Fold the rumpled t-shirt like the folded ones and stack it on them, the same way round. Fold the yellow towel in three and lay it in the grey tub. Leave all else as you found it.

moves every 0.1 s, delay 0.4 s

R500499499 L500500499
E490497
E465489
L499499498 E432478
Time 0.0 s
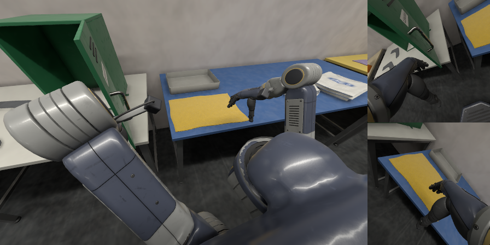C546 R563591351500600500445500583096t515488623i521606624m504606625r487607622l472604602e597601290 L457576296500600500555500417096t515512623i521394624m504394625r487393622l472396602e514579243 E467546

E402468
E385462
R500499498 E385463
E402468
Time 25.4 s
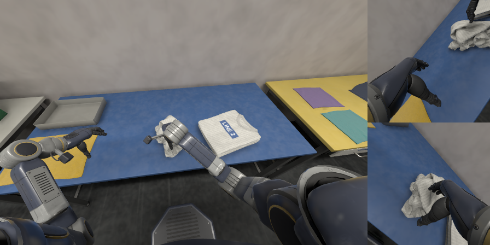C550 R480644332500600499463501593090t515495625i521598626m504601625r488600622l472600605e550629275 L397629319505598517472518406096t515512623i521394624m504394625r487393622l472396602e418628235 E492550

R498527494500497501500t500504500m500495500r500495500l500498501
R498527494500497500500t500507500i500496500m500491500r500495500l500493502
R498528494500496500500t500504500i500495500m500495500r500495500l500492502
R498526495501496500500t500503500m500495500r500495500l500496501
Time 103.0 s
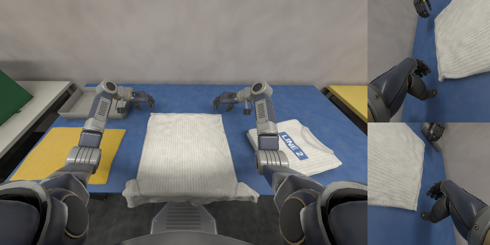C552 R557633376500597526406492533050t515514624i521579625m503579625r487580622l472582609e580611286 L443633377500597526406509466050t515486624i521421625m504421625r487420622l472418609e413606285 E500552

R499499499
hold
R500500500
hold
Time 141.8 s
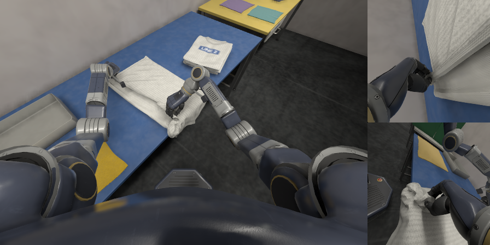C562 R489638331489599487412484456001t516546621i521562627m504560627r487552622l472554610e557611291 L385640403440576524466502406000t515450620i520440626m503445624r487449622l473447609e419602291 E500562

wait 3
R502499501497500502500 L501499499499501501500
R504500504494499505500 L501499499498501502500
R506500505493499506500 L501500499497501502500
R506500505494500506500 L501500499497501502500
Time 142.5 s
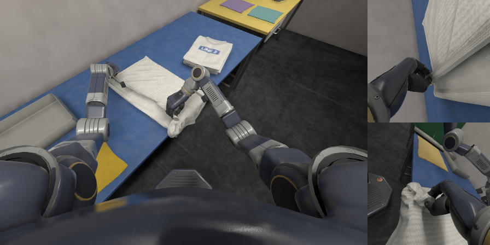C562 R489638331489599487412484456001t517546621i521562627m504560627r487552622l472554610e557611291 L385640403440576524466502406000t515450620i520440626m503445624r487449622l473447609e419602291 E500562

R505499505494500505500i498470486 L501499499498501502500
R505499504494499505500 L501499499498501502500
R505500504494499506500 L501499499498501502500
R505500505494500506500 L502499499498501502500
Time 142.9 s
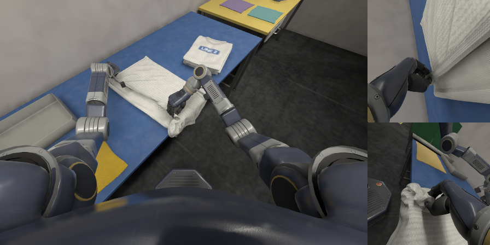C562 R491638333481596478414473458001t517546621i521563627m504560627r487552622l472554610e557610293 L385640403438575521465497407000t515450620i520440626m503445624r487449622l473447609e419601292 E500562

R505500505494500505500 L502500499497500502500
R506500504494499505500 L501500499497500501500
R506500504494499506500 L501499499498501501500
R505501504494500506500 L501499499498501502500
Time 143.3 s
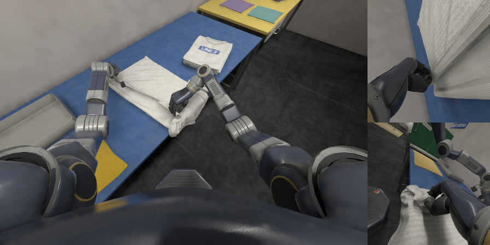C562 R492638336473591468417462460000t517546621i522563627m504560627r487552622l472554610e556607296 L385640403436574520463494407000t515450620i520440626m503445624r487449622l473447609e419600293 E500562

R505501505494500505500 L501500498498501502500
R505500504494499505500 L501500498498501502500
R503499501
hold
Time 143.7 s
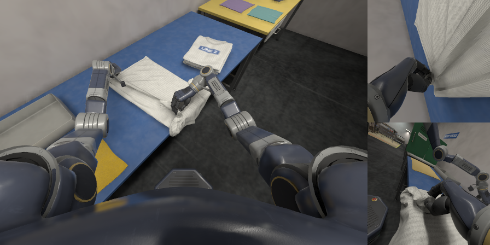C562 R494639337467586461420452463000t517546621i522563627m504561627r487552622l472554610e554603299 L385641403435574518463490408000t515450620i520440626m503445624r487449622l473447609e420598295 E500562

R501499498500500500500
hold
hold
hold
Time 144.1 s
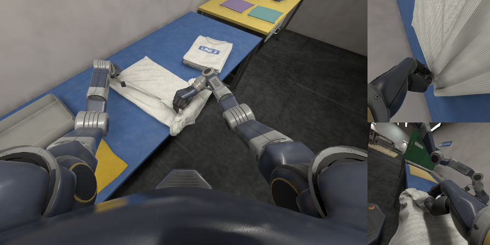C562 R495639339463581455423446466000t517546621i522563627m504561627r487552622l472554610e552599302 L385641403434573517462486408000t515450620i520440626m503445624r487449622l473447609e420598295 E500562

hold
R501498498
L502498499
hold
hold
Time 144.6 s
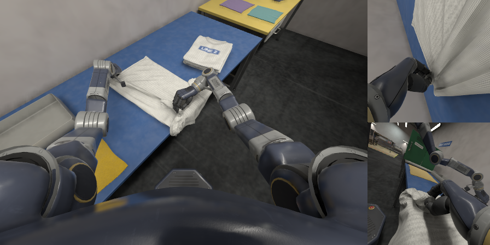C562 R495639339463581454423446466000t517546621i522563627m504561627r487552622l472554610e552599303 L385641403434573517462487408000t515450620i520440626m503445624r487449622l473447609e420598295 E500562

hold
R496494491503501497500 L499496496502499498500
R490489484507502494500 L497493494505498496500
R488486481508502493500 L496492493506497496500
R488486480508502492500e507514487 L496492493507497496500
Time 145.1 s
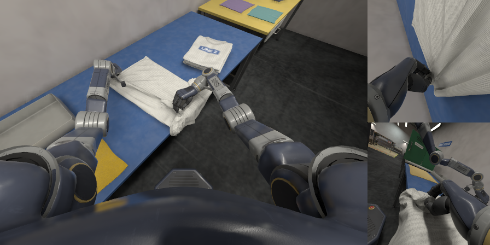C562 R495638339463581454423446466000t517546621i522563627m504561627r487552622l472554610e552599303 L385641403434573517462487408000t515450620i520440626m503445624r487449622l473447609e420598295 E500562

R487487481508502492500e506510490 L495493494507497496500
R487487482507502493500 L495493494506497496500
R487487482507502493500 L496493494506498496500
R487487482508502493500 L496493494506498496500
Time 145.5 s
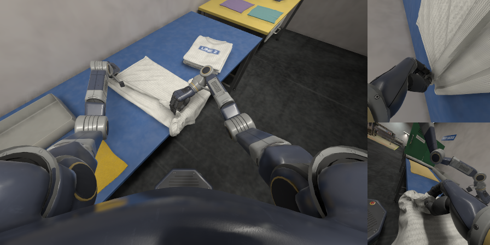C562 R491634333470588464418457463000t517546621i522563627m504561627r487552622l472554610e556609294 L384638402437575520465495407000t515450620i520440626m503445624r487449622l473447609e418602291 E500562

R487489482507502494500 L496493493505498497500t506471481
R488492483505501496500t504533479 L494494491504498498500
R488494483504500497500 L494496491503499498500
R488493483504501497500 L494496491502500498500
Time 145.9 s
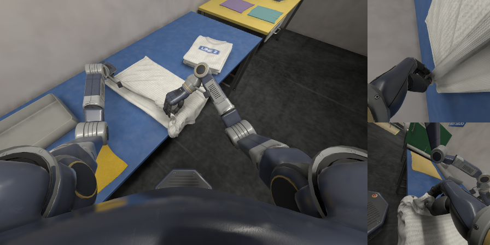C562 R484628325481596477412474461000t517546621i522562627m504560627r487552622l472554610e557612291 L382636399442577526469508405000t515450620i520440626m503445624r487449622l473447609e418606287 E500562

R487493483504501496500 L494496491502499498500l500501500
R487494483504501496500l500499500 L495495491503499498500
R488494483505501497500 L494495491503499498500
R488494482505501497500m500484492 L494496491503499498500
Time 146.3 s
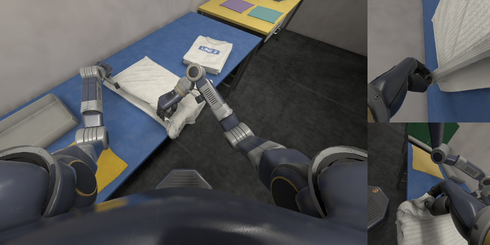C562 R479625318487598485410482461001t517546621i522562627m504560627r487552622l472554610e555613289 L379634396444578528471514405000t515450620i520439626m503445624r487449622l473447609e417608283 E500562

R488493483504501496500 L494495491503500498500
R487494483504501496500 L494496491502500498500
R487500483503501497500i497470486m502484492r500499500 L494498491502499498500
R488506483502501499500 L493500490503499498500
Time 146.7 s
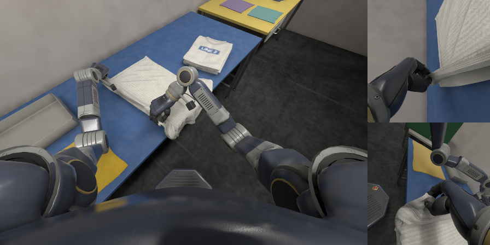C562 R474623312492599491408489462001t517546621i522562627m504560627r487552622l472553610e552613289 L376633393446578531473518406000t515450620i520439626m503445625r487449622l473448609e417611280 E500562

R488509483i497469486r500499500 L492501490503500499500
R487509483501501499500 L492503489503500498500
R487509482502501499500 L493503489503500498500
R488509483502501499500 L492502489502500498500
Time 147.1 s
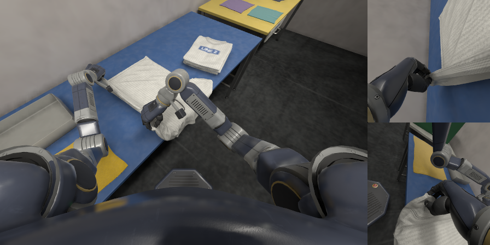C562 R467623304497600497407496463000t517547621i522563627m503558626r487552622l472553610e549613289 L373632389448579534474523406000t515450620i520439626m503445624r487449622l473448609e416613276 E500562

R488509483501501499500 L493502490502500498500
R488509483501501499500 L492502490503500498500
R489512485 L493504490
R491515487 L493507490500501500500
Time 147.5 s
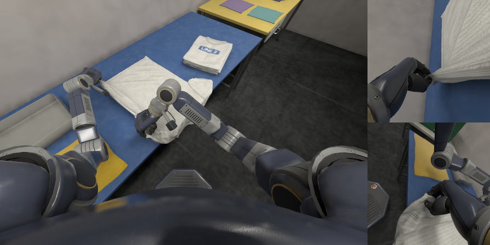C562 R461627297499600499407499464000t517547621i522562627m503558626r487552622l472553610e547615286 L369634384451579537475528407000t515450620i520439626m503445624r487449622l473448609e416615272 E500562

R492517488 L493508492
R492517489 L492508492499501501500
R492517489 L493508491499502501500
R493516489 L494507491
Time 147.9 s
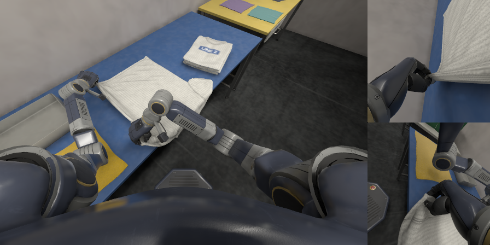C562 R456633290500600499406500465000t517546621i522562627m503558626r487552622l472553610e545617283 L366636381452579539475530408000t515450620i520439626m503445624r487449622l473448609e416616269 E500562

R496509492 L496504494
hold
R501500500
hold
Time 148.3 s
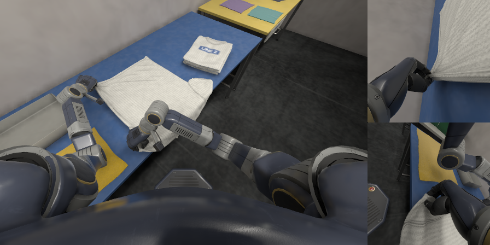C562 R453640287500600499406500465000t517546621i522562627m503558626r487552622l472553610e544619280 L363640377453579539473529408000t515450620i520439626m503445624r487449622l473448609e415616267 E500562

hold
hold
hold
hold
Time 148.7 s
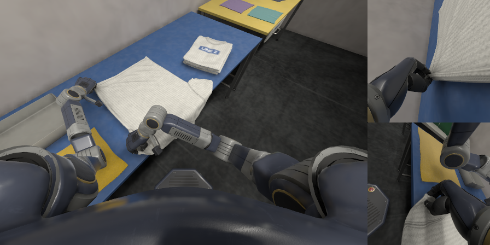C562 R452642285500600499406500465000t517546621i522562627m503558626r487552622l472553610e544619280 L362640377453579539473529408000t515450620i520439626m503445624r487449622l473448609e415616267 E500562

R501499500
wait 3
B500503500
B502514500
B505528500
B506536500
B505535500
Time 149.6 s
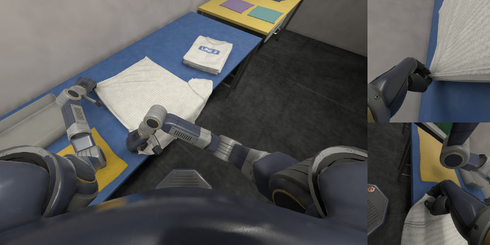C562 R452642286500600499406500465000t517546621i522562627m503558626r487552622l472553610e544619280 L362640377452579539472529408000t515450620i520439626m503445624r487449622l473448609e414616267 E500562

B504526500
B502512500
R507498498
hold
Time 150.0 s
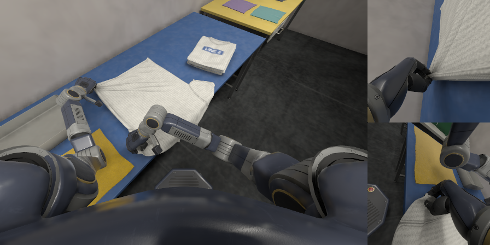C562 R452642286500600499406500465000t517547621i522562627m503558626r487551622l472553610e545619279 L362641377453579539473529408000t515450620i520439626m503445624r487449622l473448609e416616267 E500562

hold
hold
hold
L499499499
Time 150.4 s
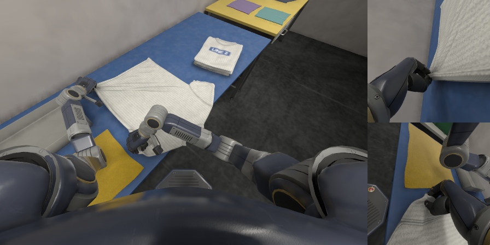C562 R452642286499600500406499465000t517547621i522562627m503558626r487551622l472553610e544619279 L362640377452579539472529408000t515450620i520439626m503445624r487449622l473448609e414617267 E500562

hold
hold
hold
hold
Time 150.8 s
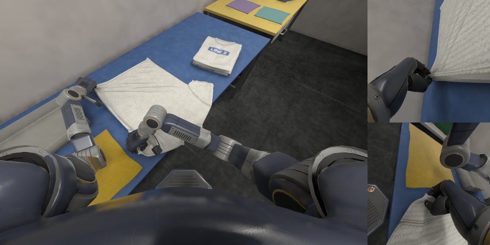C562 R452642286500600499406500465000t517547621i522562627m503558626r487551622l472553610e545619280 L362641377453579539473529408000t515450620i520439626m503445624r487449622l473448609e415616267 E500562

hold
hold
hold
R505499504
